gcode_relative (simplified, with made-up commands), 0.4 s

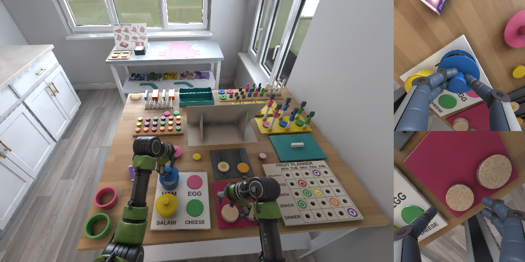R 412 -160 944, 0 0 -100, -52 -85 -1, 83, tips 0 -51 146, 12 49 147, -12 49 147. L 580 105 974, -3 0 -100, 78 -62 -3, 13, tips 0 15 144, 12 -11 144, -12 -18 146. Base. Camera 114 -4 1691, 70 -3 -71, -5 -100 0

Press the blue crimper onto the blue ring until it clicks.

T1 G91 G1 X0.0 Y0.0 Z0.0 A0.0 B0.0 C0.0 S82.8
T2 G91 G1 X-0.5 Y2.4 Z-21.4 A-0.2 B0.2 C0.0 S0.0
